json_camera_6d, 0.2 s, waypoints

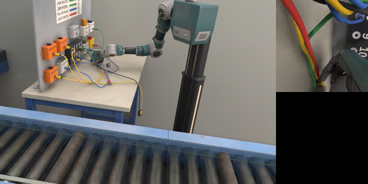R -314 -226 1860, -15 25 96, -99 -2 -14, 4, tips 17 31 108, 18 55 110, 7 45 63, -10 43 56, -22 42 51. Base. Camera 1486, 9 -90 -43
{"arm": {"position": [-0.314, -0.226, 1.860], "rotation": [0.015, 0.968, -0.249, -0.989, -0.021, -0.144], "gripper": 0.004, "thumb": [0.017, 0.031, 0.108], "index": [0.018, 0.055, 0.110], "middle": [0.007, 0.045, 0.063], "ring": [-0.010, 0.043, 0.056], "little": [-0.022, 0.042, 0.051]}, "base": [0.000, 0.000, 0.000]}

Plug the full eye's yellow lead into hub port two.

{"arm": {"position": [-0.314, -0.226, 1.861], "rotation": [0.016, 0.968, -0.250, -0.989, -0.020, -0.144], "gripper": 0.000, "thumb": [0.017, 0.033, 0.105], "index": [0.018, 0.057, 0.107], "middle": [0.007, 0.044, 0.069], "ring": [-0.010, 0.041, 0.062], "little": [-0.021, 0.040, 0.056]}, "base": [0.000, 0.000, 0.000]}
